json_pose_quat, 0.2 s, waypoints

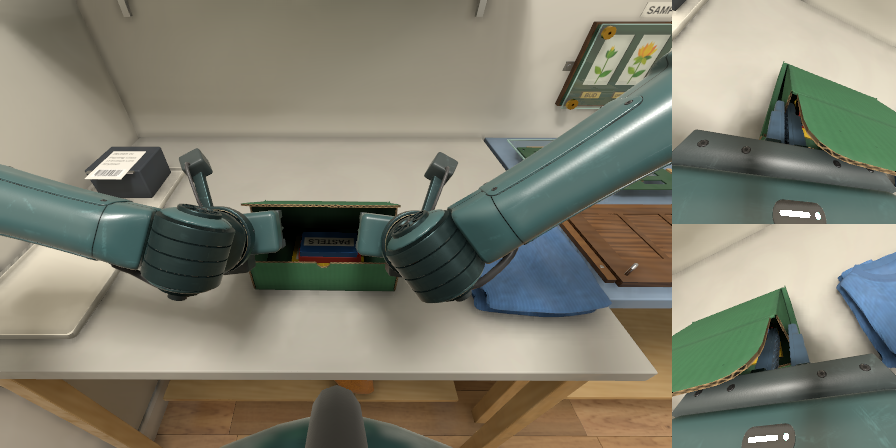R 451 -83 119, 80 -1 -60, -9 -99 -9, 14. L 454 122 119, 79 0 -61, 6 -99 9, 2. Base. Head 0 42. Camera 113 0 435, 74 0 -67, 0 -100 0
{"right": {"position": [0.451, -0.083, 0.119], "rotation": [0.023, -0.893, 0.059, -0.445], "gripper": 0.014}, "left": {"position": [0.454, 0.122, 0.119], "rotation": [0.026, 0.897, 0.048, 0.439], "gripper": 0.002}, "base": [0.000, 0.000, 0.000], "head": [0.001, 0.734]}

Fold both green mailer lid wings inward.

{"right": {"position": [0.451, -0.083, 0.118], "rotation": [0.024, -0.893, 0.058, -0.446], "gripper": 0.018}, "left": {"position": [0.455, 0.121, 0.120], "rotation": [0.025, 0.896, 0.046, 0.440], "gripper": 0.003}}
